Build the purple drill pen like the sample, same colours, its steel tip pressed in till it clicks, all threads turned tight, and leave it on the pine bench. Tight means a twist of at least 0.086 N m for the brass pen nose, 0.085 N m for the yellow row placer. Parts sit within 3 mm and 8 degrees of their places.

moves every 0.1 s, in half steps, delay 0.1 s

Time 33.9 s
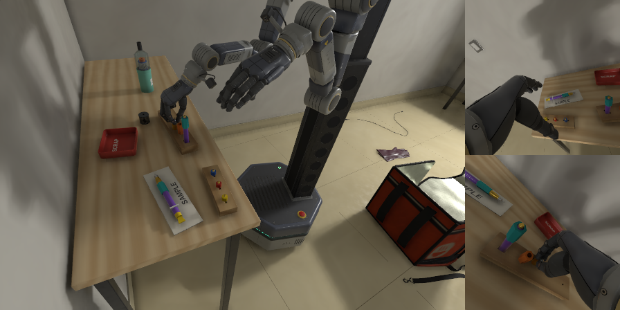C542 R458620427494600501410495456001t513538624i523551624m507557623r490543556l478542551e535580497 L509569380465594500566525571096t515512623i521394624m504394625r487393622l472396602e581590428

R507522501503540497500
R506522504503526497500
hold
hold
R506522508501490497500
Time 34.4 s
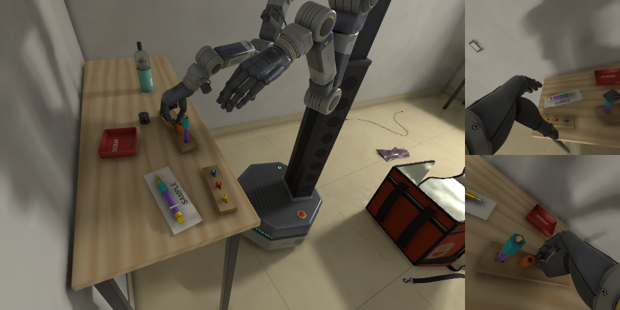C542 R458620426495600503404496473001t514538624i523551624m506557623r490543556l478542551e535579494 L509570380465594500566525571096t515512623i521394624m504394625r487393622l472396602e581590428

R507522510501480497500
R507522510503476497500
R507522510503476497500
R505522511503470497500
R505522511503464497500t500517494i499494498
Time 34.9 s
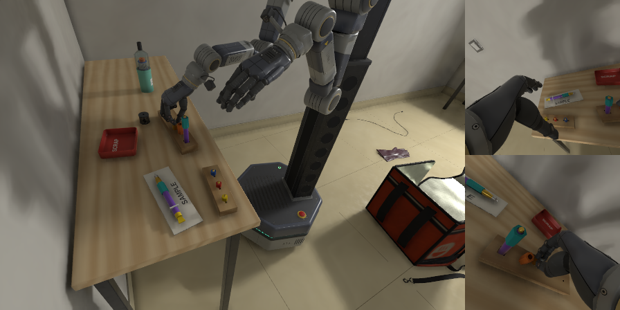C542 R458620427494600502412495452000t516539624i523552624m506556623r490543556l478542551e535581498 L509570380465594500566525571096t515512623i521394624m504394625r487393622l472396602e581590428

R505522511501464497500
R505522511501464497500
R503522512503460497500
R503522512503462497500t497516494
R502522510503476497500t499516494i498494498
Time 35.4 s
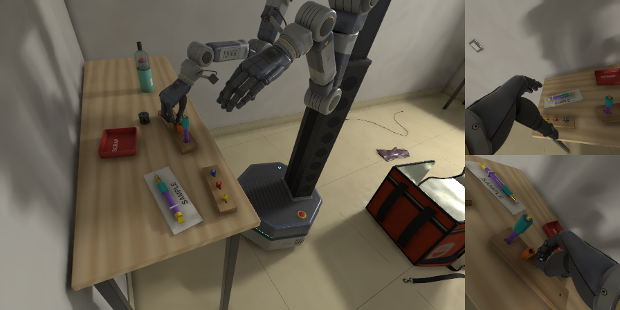C542 R458620427493600499434495425000t518539624i524553625m506555623r490543556l478542551e532581501 L509570380465594500566525571096t515512623i521394624m504394625r487393622l472396602e581590428

hold
R504522509
hold
hold
R502516506503508497500t498512496i498495498m500496500
R503508503503516497500t497510496i498496498
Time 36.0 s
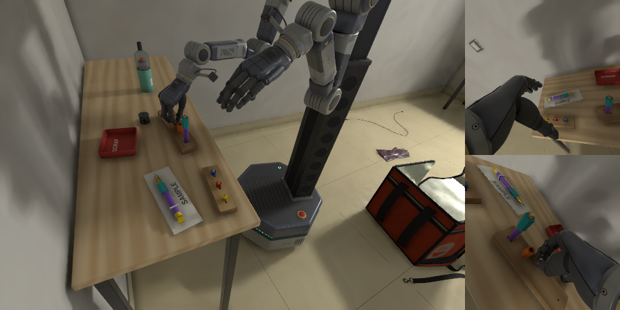C542 R458620427494600500435496424000t519540624i524554625m506555623r490543556l478542551e532581501 L509570380465594500566525571096t515512623i521394624m504394625r487393622l472396602e581590428

R503506501502522499500t497509497i499497499m500497501
R501504502502524499500t497506498i499498499m500498501
R503502503502522499500
R503502503500520500500l501499501
R503502501500512500500r499500501
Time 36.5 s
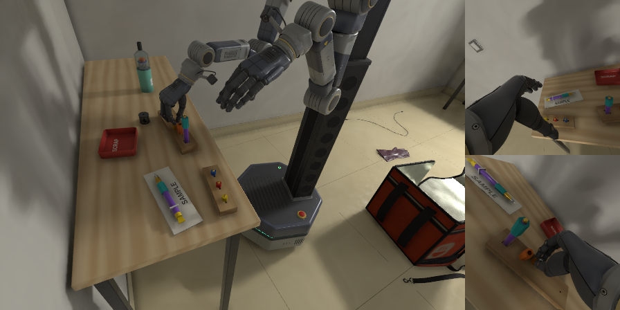C542 R458619427494600501422496438001t518538624i524554625m505555624r490543556l478542551e533581500 L509570380465594500566525571096t515512623i521394624m504394625r487393622l472396602e581590428

hold
R502500504
hold
Rt499506498i500499500m501498499
Rt499505498r500499501l500500501
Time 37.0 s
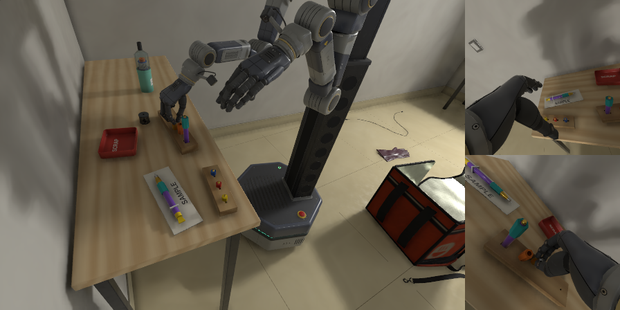C542 R458619427495600502421497439001t518538624i524555625m505555625r489543557l479541552e533581499 L509570380465594500566525571096t515512623i521394624m504394625r487393622l472396602e581590428

Rt499504499i500499500
Rt499501500i500499500m500499500r500501500
Rt500499500i499501499m499500500r500501499l500500499
Rt500498500i499502500m499502501
Rt500497500i500504500m499504501
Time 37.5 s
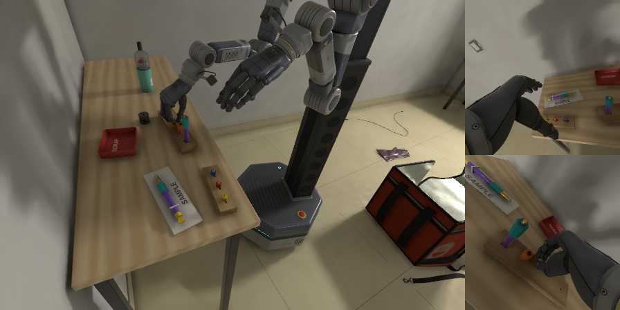C542 R458619427495600502421497439004t518536625i524555625m506556624r490543557l478541552e533581499 L509570380465594500566525571096t515512623i521394624m504394625r487393622l472396602e581590428

Rt499496500i500504500m500505501
Rt498490500i500511500m500511500r500500502l501499503
Ri500509500m501509500r500497504
Rt498494500m501506500r500499504
Rl501498503
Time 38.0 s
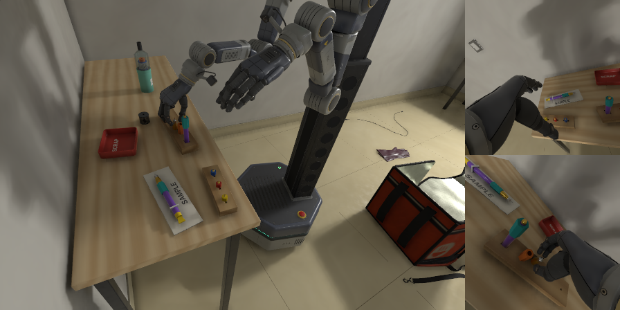C542 R458619427495600502421497439026t516526625i524567625m506567625r490541561l478540555e533581499 L509570380465594500566524571096t515512623i521394624m504394625r487393622l472396602e581590428

Rr500500502l501498503
Rr500500502
Rr500500502l500500502
R503496501r500500502
R503494501r500500502
R501492502l500500501
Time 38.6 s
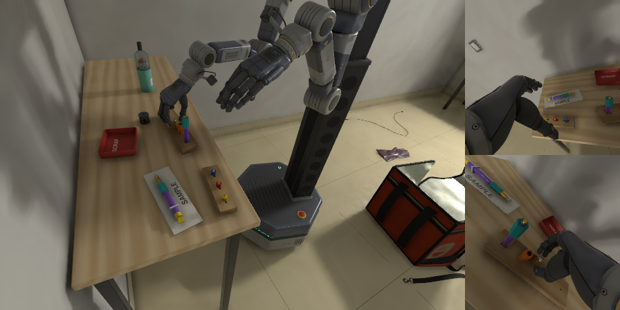C542 R458619427495600502421497439027t515525625i524567625m506568625r490541564l479539558e533581499 L509570380465594500566524571096t515512623i521394624m504394625r487393622l472396602e581590428

R501492502r500499501
Rr500499501
hold
hold
R501512502497510499500
R499524503495518498500
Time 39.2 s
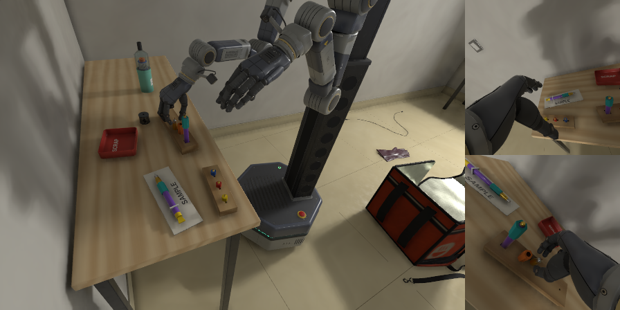C542 R458618427495600501420497440027t515525625i524567625m506568625r490540566l478538559e533581499 L509570380465594500566524571096t515512623i521394624m504394625r487393622l472396602e581590428

R497528503494518496500
R499522503495516498500
R501512502497510499500
R501504502
hold
